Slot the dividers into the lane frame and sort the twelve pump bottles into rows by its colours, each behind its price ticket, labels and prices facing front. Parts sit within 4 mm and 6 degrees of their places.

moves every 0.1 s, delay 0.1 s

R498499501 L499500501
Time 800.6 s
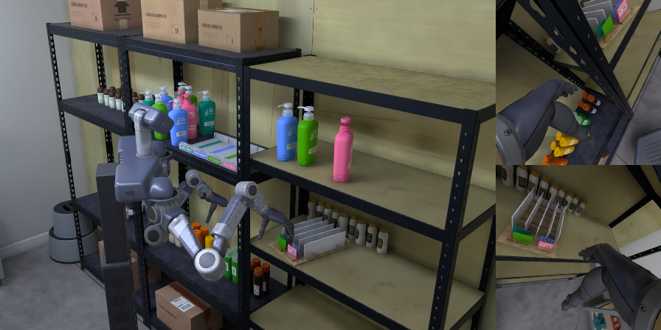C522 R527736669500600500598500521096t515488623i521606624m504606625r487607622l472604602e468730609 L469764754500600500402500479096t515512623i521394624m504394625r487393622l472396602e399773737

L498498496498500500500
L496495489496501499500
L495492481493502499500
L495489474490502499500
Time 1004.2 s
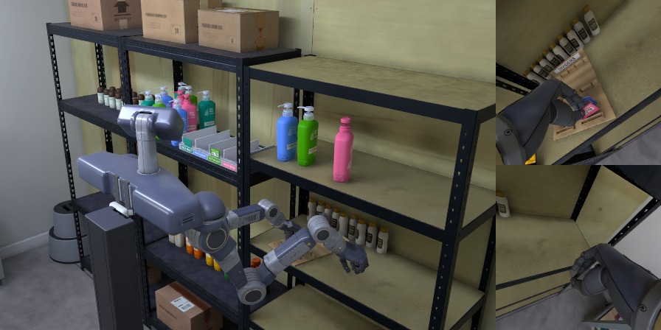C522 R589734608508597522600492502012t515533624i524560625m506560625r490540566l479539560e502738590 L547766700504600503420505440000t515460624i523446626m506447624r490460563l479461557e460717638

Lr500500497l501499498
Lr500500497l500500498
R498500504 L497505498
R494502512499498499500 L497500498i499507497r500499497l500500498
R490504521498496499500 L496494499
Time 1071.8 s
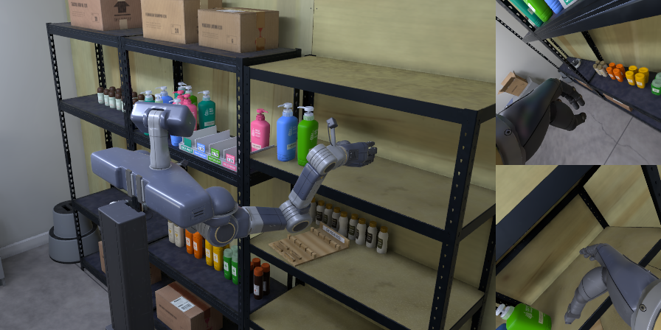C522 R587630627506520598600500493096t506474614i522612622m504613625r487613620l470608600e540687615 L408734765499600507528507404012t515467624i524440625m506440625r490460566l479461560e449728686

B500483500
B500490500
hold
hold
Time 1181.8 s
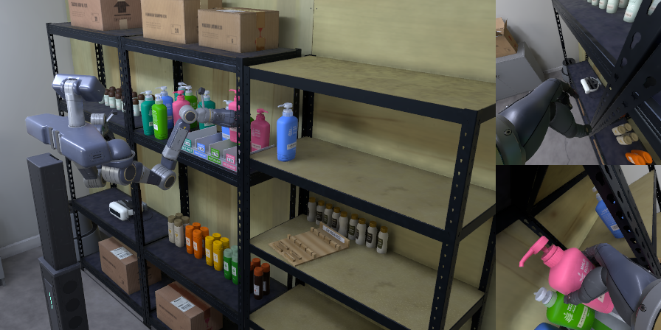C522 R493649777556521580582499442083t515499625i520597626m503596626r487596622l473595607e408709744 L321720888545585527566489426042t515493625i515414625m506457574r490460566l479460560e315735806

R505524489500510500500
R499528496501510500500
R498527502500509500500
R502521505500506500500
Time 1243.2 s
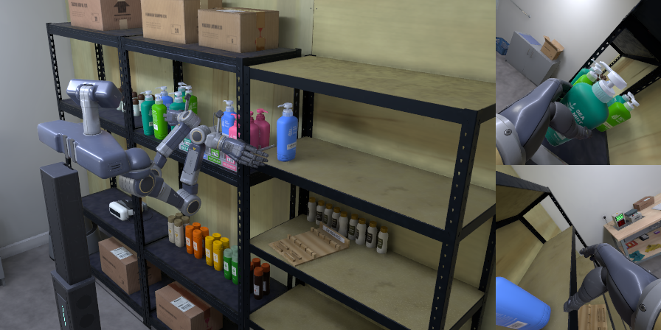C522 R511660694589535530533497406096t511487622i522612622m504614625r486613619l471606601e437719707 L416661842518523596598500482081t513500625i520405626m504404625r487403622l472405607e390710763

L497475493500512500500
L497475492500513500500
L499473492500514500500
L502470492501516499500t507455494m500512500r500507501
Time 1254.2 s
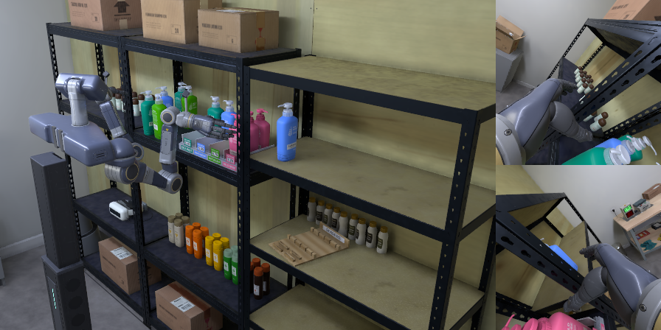C522 R476645740589523539540500409096t511487622i522612622m504614625r486613619l471606601e409712751 L331645884554523581583500445096t512504624i522388622m504387625r487387620l470392600e354704820

B508560499
B508560499
B508558500
B507555500
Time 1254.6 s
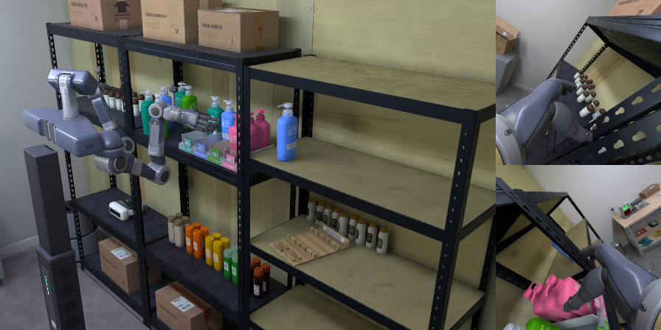C522 R460645763589523539540500408096t511487622i522612622m504614625r486613619l471606601e393712773 L316645907554523581583500445096t512504624i522388622m504387625r487387620l470392600e339704842

B507552499
B506548499
B505542499
B505535500
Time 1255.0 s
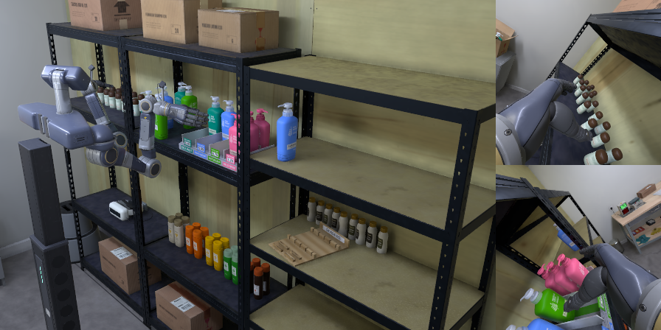C522 R447645781589523539540499408096t511487622i522612622m504614625r486613619l471606601e381712791 L303645926554523581583500445096t512504624i522388622m504387625r487387620l470392600e327704860

B504528500
B503521500
B502514499
B501507500
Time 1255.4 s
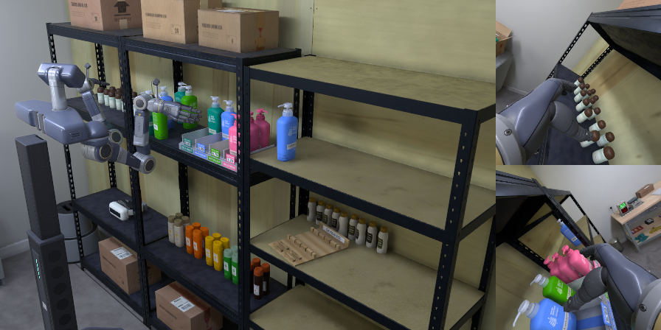C522 R440645791589523539540499408096t511487622i522612622m504614625r486613619l471606601e376712799 L296645936554523581583500444096t512504624i522388622m504387625r487387620l470392600e321704868

hold
hold
hold
hold
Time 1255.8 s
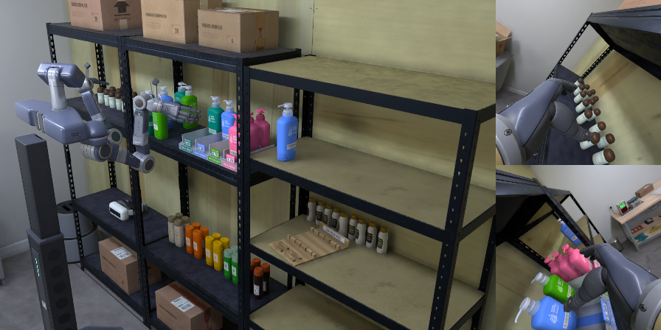C522 R440645791589523539540500408096t511487622i522612622m504614625r486613619l471606601e375712800 L296645936554523581583500444096t512504624i522388622m504387625r487387620l470392600e321704869

hold
R495500506500497500500t504500501i499494503m500492501r501494502l501498501 L491500500500497500500
R491501511500493500500 L483499498500495500500
R488501516500490500500m500494501 L477499497500492500500
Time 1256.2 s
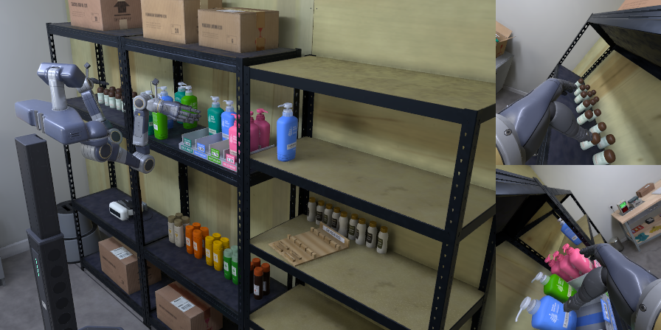C522 R439645793588523542543500410096t512487622i521609623m504610625r487610620l471604602e374712800 L294645936552523582585500447096t512504624i522388622m504387625r487387620l470392600e320704870

R486501520500488500500 L472499496501490500500
R483502525501485501500t501500500 L469499496501489500500
R482503529501483501500 L468499497500489500500
R481503531500482500500 L472499498500490500500
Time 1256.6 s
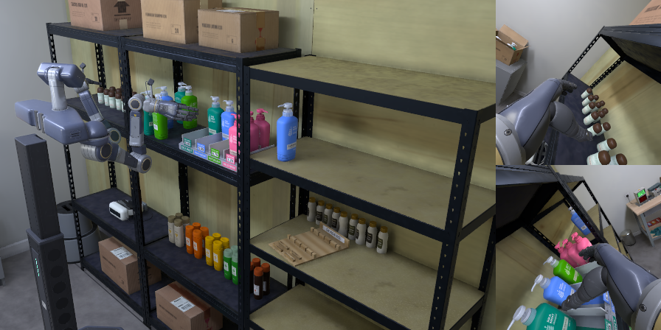C522 R432646805577523559561501420096t515488623i521606624m504606626r487607621l472602604e369712803 L281645936539523589592500460096t512504624i522388622m504387625r487387620l470392600e317704873

R481503531500482500500 L476500498500491500500
R482503531500482501500 L481500498500493500500
R482503531500482501500 L486499497501495500500
R483503531500482500500 L492499497501497500500
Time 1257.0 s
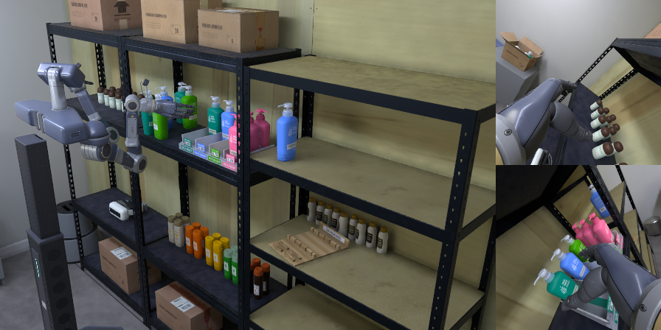C522 R423648821558524578580501440096t515488623i521605624m504606626r487607621l472602604e363713805 L270645936527523593596500472096t512504624i522388622m504387625r487387620l470392600e315705875

R484503530500482500500
R485505528500482500500
R487507525500483500500
R490510522500482500500
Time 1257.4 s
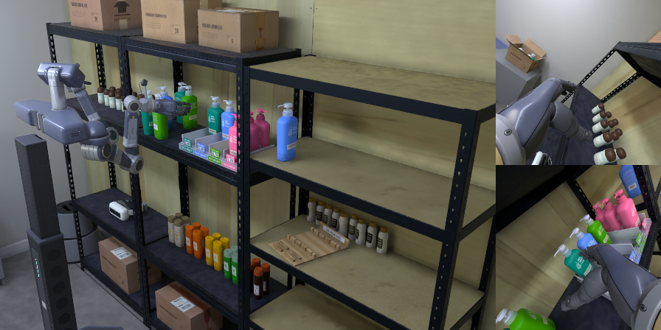C522 R416650835534524591593501464096t515488623i521605624m504606626r487607621l472602603e360715805 L269645936526522594596500474096t512504624i522388622m504387625r487387620l470392600e315705875

R493514518500482500500
R495517513501483500500
R497519511501482500500
R499521509501482500500
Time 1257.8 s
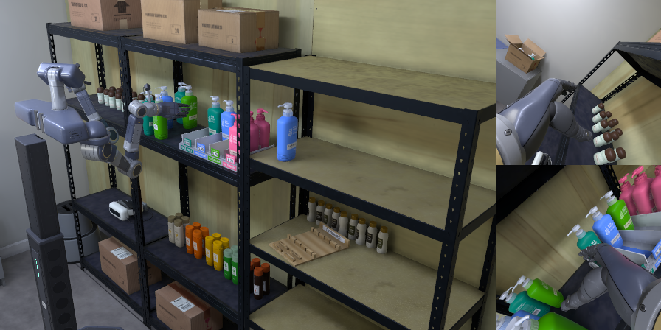C522 R412657844508524597600501491096t515488623i521605624m504606626r487607621l472602603e359721800 L269645936526522594596500473096t512504624i522388622m504387625r487387620l470392600e315705875

R500522507501482500500
R500523506500483499500
R501522506500484499500
R501519506501485500500
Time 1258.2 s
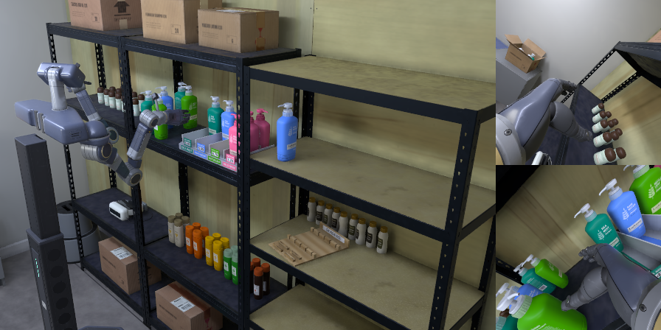C522 R411667848482523596598500518096t515488623i521605624m504606626r487607621l472603603e361727794 L269645936526522594596500473096t512504624i522388622m504387625r487387620l470392600e315705875

R501515507501488500500
R504510510500492500500
R509504515500496500500
R514501524
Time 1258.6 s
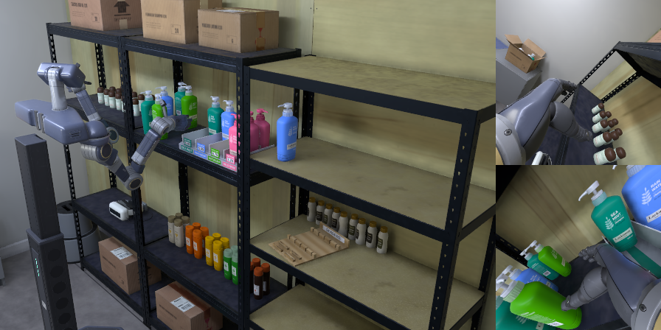C522 R412673853467523592594500534096t515488623i521605624m504606626r487607621l472603603e362728793 L269645936526522594596500473096t512504624i522388622m504387625r487387620l470392600e315705875

R518500532
R522500537
R525499540
R524499540
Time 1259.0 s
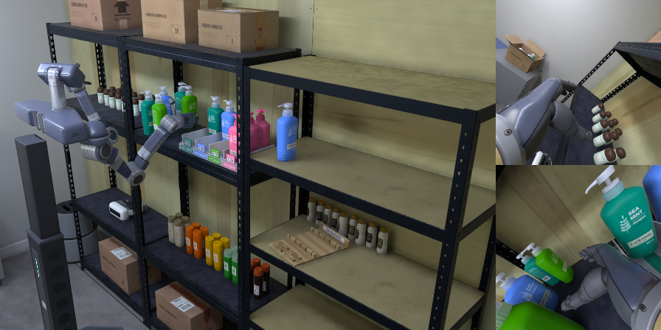C522 R421673868466523591594500535096t515488623i521605624m504606626r487607621l472603603e366721797 L269645936526522594596500473096t512504624i522388622m504387625r487387620l470392600e315705875

R522499537
R517499531
R510499527
R500499527
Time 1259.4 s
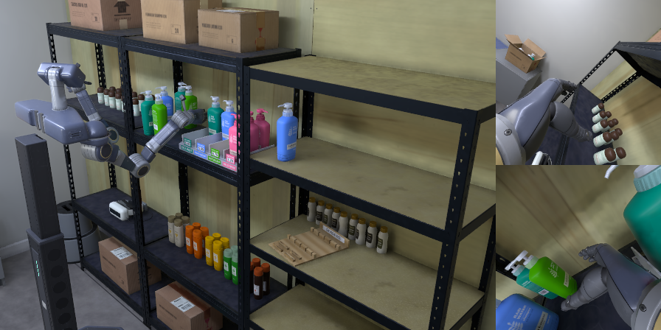C522 R430673885466523591594500535096t515488623i521605624m504606626r487607621l472603603e370714801 L269645936526522594596500473096t512504624i522388622m504387625r487387620l470392600e315705875

R491499529
R487499529
R488498527
R491499522
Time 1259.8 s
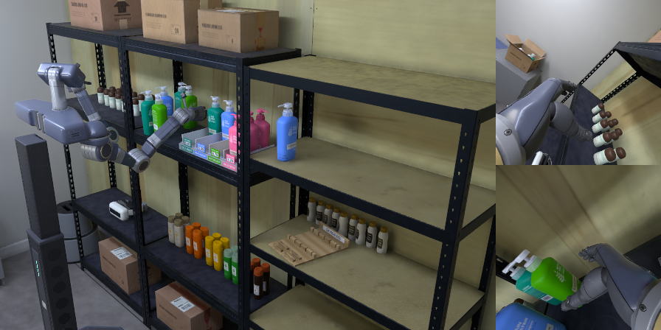C522 R427673898467523592594500534096t515488623i521605624m504606626r487607621l472603603e368709805 L269645936526522594596500473096t512504624i522388622m504387625r487387620l470392600e315705875

R493499515
R496499506
hold
R500499497
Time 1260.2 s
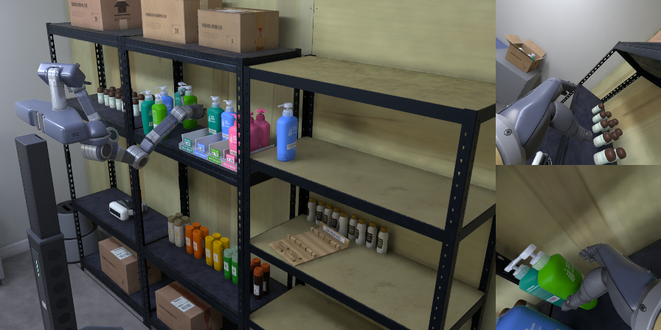C522 R425673905467523592594500534096t515488623i521605624m504606626r487607621l472603603e367708806 L269645936526522594596500473096t512504624i522388622m504387625r487387620l470392600e315705875

hold
hold
hold
R500499498 L501499498
R501499497
